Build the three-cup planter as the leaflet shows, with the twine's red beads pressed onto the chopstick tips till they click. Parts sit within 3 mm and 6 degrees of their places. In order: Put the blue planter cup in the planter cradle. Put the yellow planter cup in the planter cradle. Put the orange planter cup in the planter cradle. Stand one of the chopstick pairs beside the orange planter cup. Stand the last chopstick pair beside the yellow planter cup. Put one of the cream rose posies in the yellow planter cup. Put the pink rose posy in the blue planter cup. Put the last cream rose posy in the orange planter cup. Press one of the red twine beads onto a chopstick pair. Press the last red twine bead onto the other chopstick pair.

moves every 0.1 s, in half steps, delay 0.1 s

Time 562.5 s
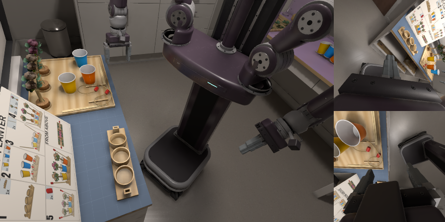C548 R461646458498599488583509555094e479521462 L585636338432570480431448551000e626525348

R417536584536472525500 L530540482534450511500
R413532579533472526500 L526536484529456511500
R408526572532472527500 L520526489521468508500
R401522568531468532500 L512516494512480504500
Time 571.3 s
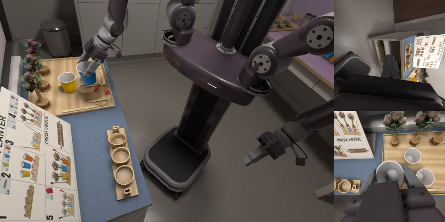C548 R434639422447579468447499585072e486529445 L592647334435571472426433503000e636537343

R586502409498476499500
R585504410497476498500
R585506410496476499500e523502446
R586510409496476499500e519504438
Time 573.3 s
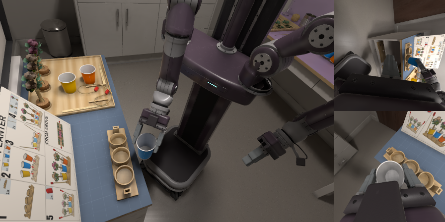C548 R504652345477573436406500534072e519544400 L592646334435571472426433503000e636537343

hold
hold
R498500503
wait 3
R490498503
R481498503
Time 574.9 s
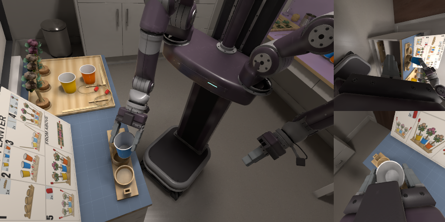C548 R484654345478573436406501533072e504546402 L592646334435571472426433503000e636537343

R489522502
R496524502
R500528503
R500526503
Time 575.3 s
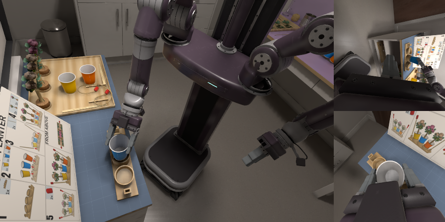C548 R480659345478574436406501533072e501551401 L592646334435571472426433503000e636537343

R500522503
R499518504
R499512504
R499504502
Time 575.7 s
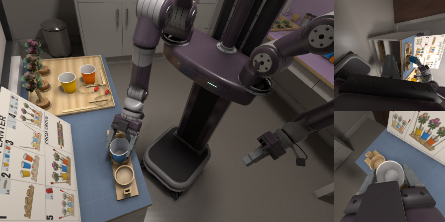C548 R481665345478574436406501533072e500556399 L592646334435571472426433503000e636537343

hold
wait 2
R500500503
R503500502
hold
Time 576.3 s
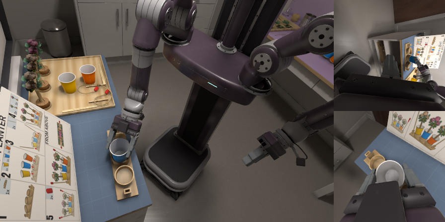C548 R481666345478573436406501533072e500557399 L592646334435571472426433503000e636537343

hold
hold
R499498502500500500522
hold
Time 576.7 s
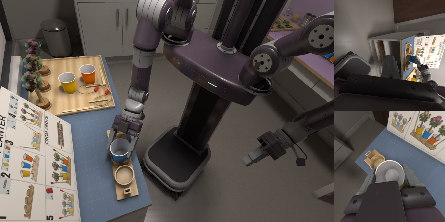C548 R481666345478573436406501533072e500557399 L592646334435571472426433503000e636537343

hold
hold
R501496506
R503488510
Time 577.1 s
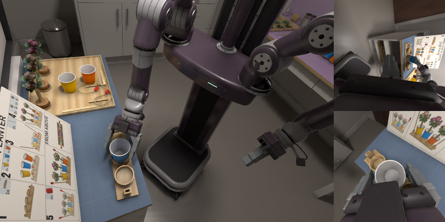C548 R481666345478574436406501533094e501557399 L592646334435571472426433503000e636537343

R505474518
R505458528
R496452544501504498500
R483452559502510497500
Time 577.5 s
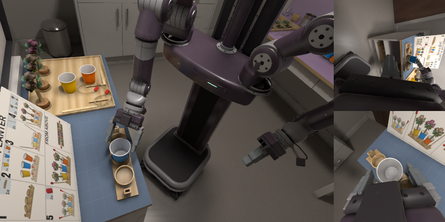C548 R482659350478574436406501534094e501551401 L592647333435571472426433503000e636537343

R462464571504518498500
R440482582505526496500
R426494588506530495500
R419500592506534495500
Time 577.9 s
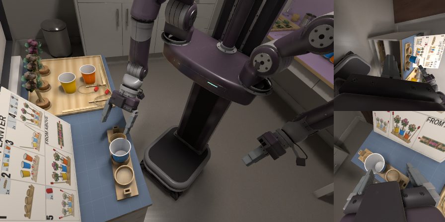C548 R472653366471576442412502548094e498542410 L592646334435570472426433503000e636537343

R416502592507536497500
R417504594506536499500
R417504594506536499500
R417506594504536501500
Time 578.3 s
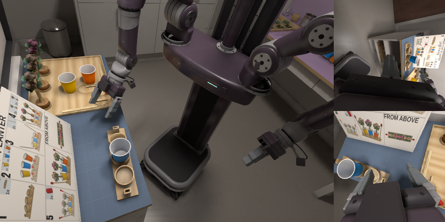C548 R455653386460579454427503569094e488540420 L592646334435571472426433503000e636537343

R416506595504536501500
R418508596503536502500
R420508598502536504500
R418506596502538504500
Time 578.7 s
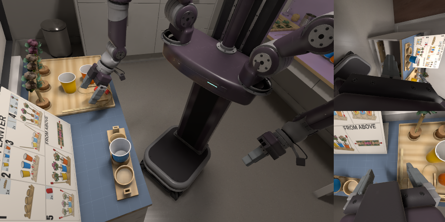C548 R437655406449580468447501585094e480541430 L592646334435571472426433503000e636537343

R418506596502538504500
R418506596501536506500
R422504594500534507500
R428502589500532507500
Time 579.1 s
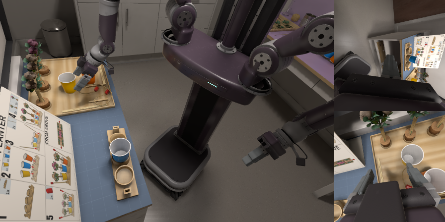C548 R419657426440578482472500596094e473545440 L592646334435571472426433503000e636537343

R442502572499528504500
R461500549499520504500
R481500528500510503500
R492498511
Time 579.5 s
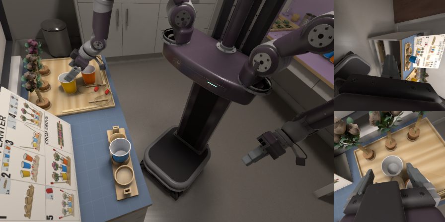C548 R408657439436576492488501599094e468548447 L592646334435571472426433503000e636537343

R498498503502502501500
hold
hold
hold
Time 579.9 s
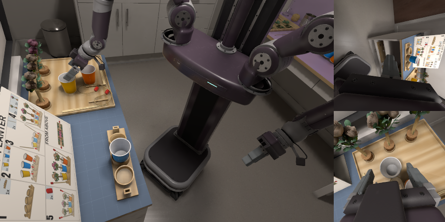C548 R407657440435576493489500599094e468549447 L592646334435571472426433503000e636537343

hold
hold
R502500501
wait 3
R497504500
R494512498
R488522499
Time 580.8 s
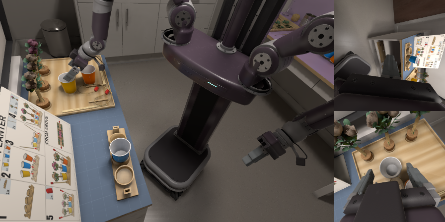C548 R407658440435576493489500599094e468549447 L592646334435571472426433503000e636537343

R484532501
R480538501
R480538501
R483532500
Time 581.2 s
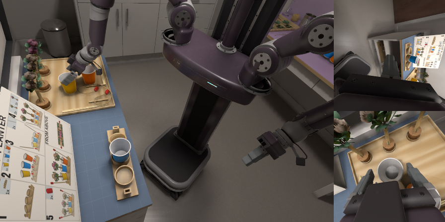C548 R403666440435576493489500599094e464556447 L592646334435571472426433503000e636537343

R486522500
R491512499
R496506499
hold
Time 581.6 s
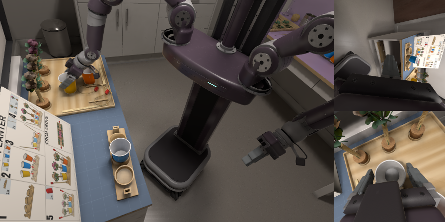C548 R400671439435576493489500599094e462562447 L592646334435571472426433503000e636537343

R499498502
R499498502499500502478
hold
R502498501
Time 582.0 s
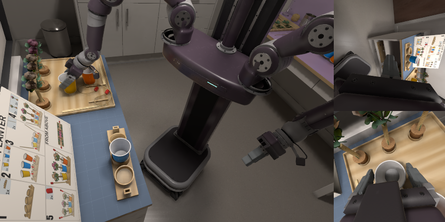C548 R400671440435576493489500599078e462563447 L592646334435571472426433503000e636537343

hold
hold
hold
hold
R500490500
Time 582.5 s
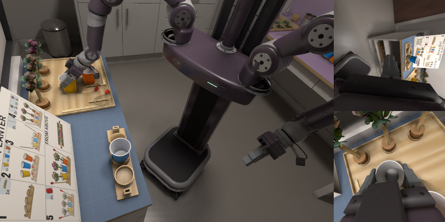C548 R400671440435575493489500599073e462563447 L592646334435571472426433503000e636537343

R503480500
R516468494501498498500
R532462486502494497500
R557464471503486495500
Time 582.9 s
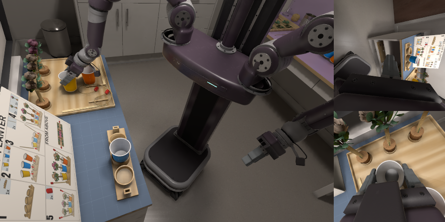C548 R402666439435576493488500599072e463559446 L592646334435571472426433503000e636537343

R580472456506480495500e542456478
R592480445507478493500e543462469 Le499500502
R598486437507476490500
R597488434507474490500
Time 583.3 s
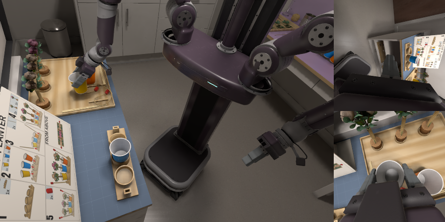C548 R420660428440579487474496596072e471549442 L592646334435571472426433503000e636537343

R596490433507472493500
R595492430505472493500
R593492426505472493500
R590492424505472493500
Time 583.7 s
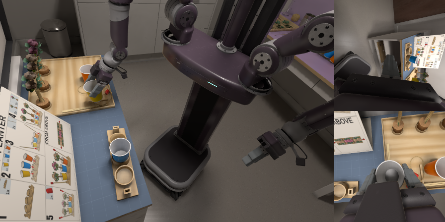C548 R441658413448583480455492589072e480543432 L592646334435571472426433503000e636537343

R591494422505470493500
R589494421505468493500
R589494418503468492500
R586494416502470494500
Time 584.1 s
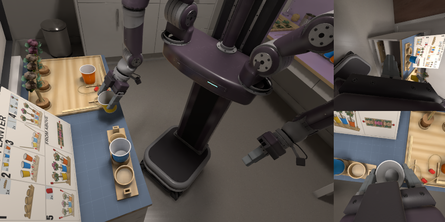C548 R461656396456586474436491576072e491539420 L592646334435571472426433503000e636537343

R585496418502468494500
R584496415501466496500
R581496412501466496500
R580496410501466496500
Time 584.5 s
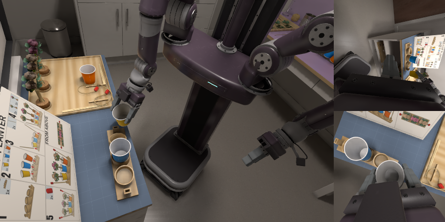C548 R479655378465587466420491559072e503537409 L592646334435571472426433503000e636537343

R580496407501466496500
R575498406500466497500
R571498406497464498500
R568498403497464498500
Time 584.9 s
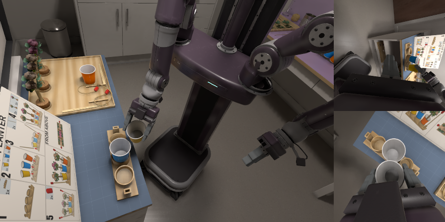C548 R496655357476588460408491537072e513538401 L592646334435571472426433503000e636537343

R562498402497464498500
R552500405496466499500
R542500412496470499500
R529500435496478499500
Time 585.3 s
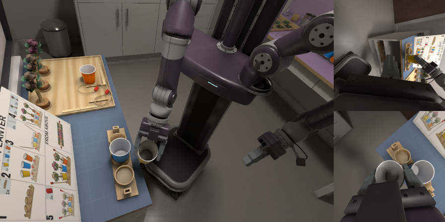C548 R508655336487588453401492513072e518542394 L592646334435571472426433503000e636537343

R516498460496486499500
R508498481
hold
hold
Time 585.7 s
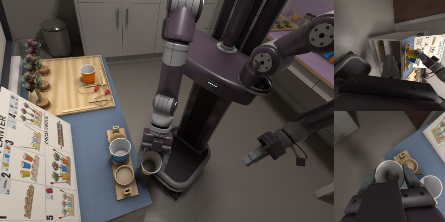C548 R511656328491587451400492504072e519546391 L592646334435571472426433503000e636537343

hold
hold
R491500499
R479500495498498499500
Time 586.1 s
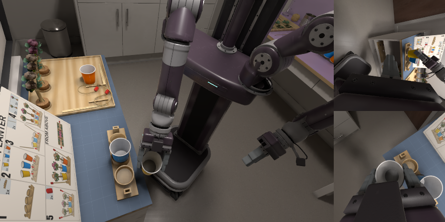C548 R511656328491587451400493504072e519546391 L592646334435571472426433503000e636537343

R460500491
R443500484
R435504481
R434506483497498500500
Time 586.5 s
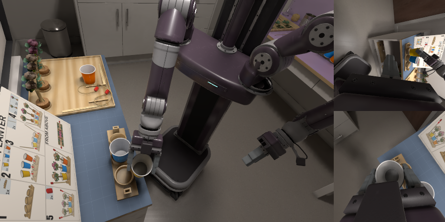C548 R501656324492586450400493503072e514548391 L592646334435571472426433503000e636537343

R445510488
R460512494
R478516500
R489522502
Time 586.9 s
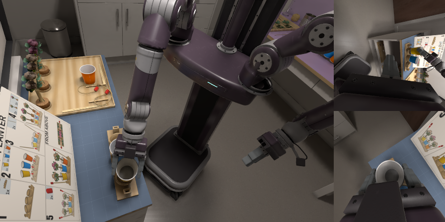C548 R491659322493586449400493503072e505550386 L592646333435571472426433503000e636537343

R493528507
R496530509
R497526508
R497520508
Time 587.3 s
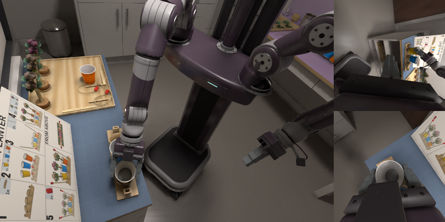C548 R490666323492586449400493503072e504556385 L592646334435571472426433503000e636537343

R498512506
R500504503
R500502503
hold
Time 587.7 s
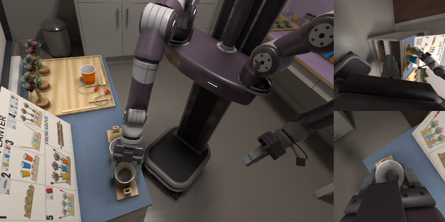C548 R490669323492586449400493503073e504559385 L592646334435571472426433503000e636537343

hold
hold
R500498503
R500498503500500500522
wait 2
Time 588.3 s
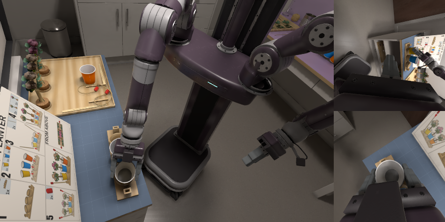C548 R490669323492586449400493503074e504559385 L592646334435571472426433503000e636537343

hold
R499494504
R500486507
R501472513
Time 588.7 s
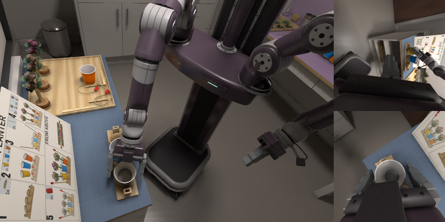C548 R490669324492586449400493503094e504559385 L592646334435571472426433503000e636537343

R504456522
R498448535501504498500
R489448551502510497500
R479458568504518498500
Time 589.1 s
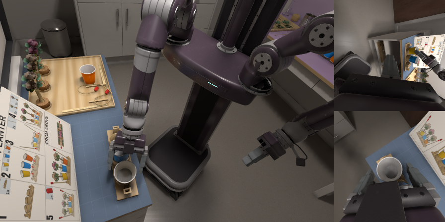C548 R490660328492586449400493504094e504550389 L592646334435571472426433503000e636537343

R465474585507526497500
R457488597507532497500
R451496602507536497500
R448500605507538497500
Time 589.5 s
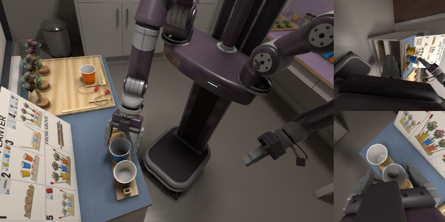C548 R483654346485588454403494522094e502541399 L592646334435571472426433503000e636537343

R447502607506538499500
R444502607503540500500
R446502609503540500500
R446504609503538502500
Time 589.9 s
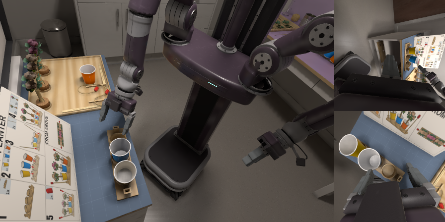C548 R472654368475589463412495548094e497537408 L592646334435571472426433503000e636537343

R447504607503538502500
R449504608502540504500
R449504608501540506500
R448504605499540504500
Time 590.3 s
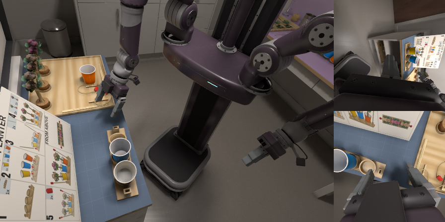C548 R460655391464589472430494571094e490536417 L592646334435571472426433503000e636537343

R449504608499540504500
R449504608498538506500
R449506608497538508500e472514558
R450506609498540510500e474516562
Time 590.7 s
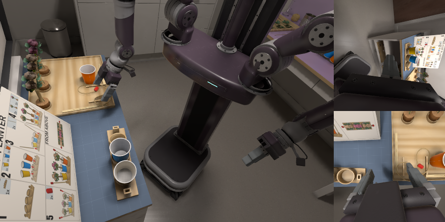C548 R449656414455588482453494588094e482537429 L592646334435571472426433503000e636537343

R450502609498538510500e476514562
R449502608496538509500
R449504608495538511500
R452502603495536511500
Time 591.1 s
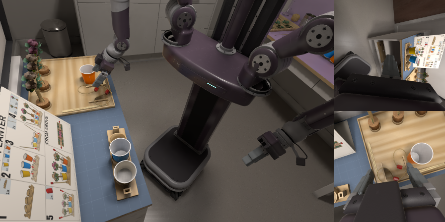C548 R438657437446584493480495598094e477540443 L592646334435571472426433503000e636537344

R457500597495534511500
R465500578495526511500
R478500553497518508500
R487498530499512504500
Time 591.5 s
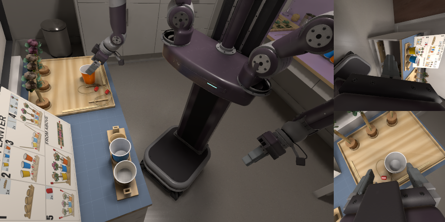C548 R429657457439580502503500600094e473544456 L592646334435571472426433503000e636537344

hold
hold
hold
hold
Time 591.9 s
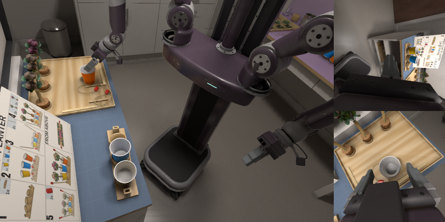C548 R427657461438578505508500600094e473544457 L592646334435571472426433503000e636537344

hold
R497506500
R494514501
R487524501
R482532502
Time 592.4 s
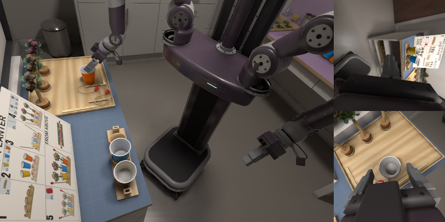C548 R426659461438578505508500600094e472546457 L592646334435571472426433503000e636537344

R479538502
R479538502
R482532502
R484522501
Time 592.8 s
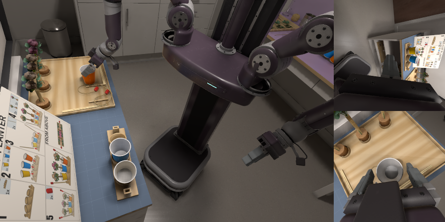C548 R421667461438578505508500600094e468554458 L592646334435571472426433503000e636537344

R490514500
R494506501
hold
hold
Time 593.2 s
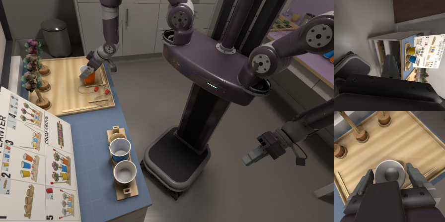C548 R419671461438578505508500600094e466558458 L592646334435571472426433503000e636537344

R500498500500500500478
hold
hold
R502500501
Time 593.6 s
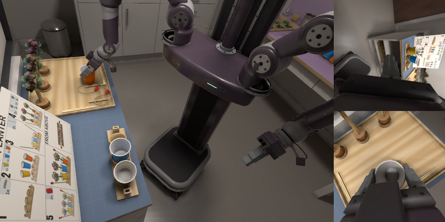C548 R419671461438578505508500600076e466558458 L592646334435571472426433503000e636537344

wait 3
R500500500
hold
hold
R500492500
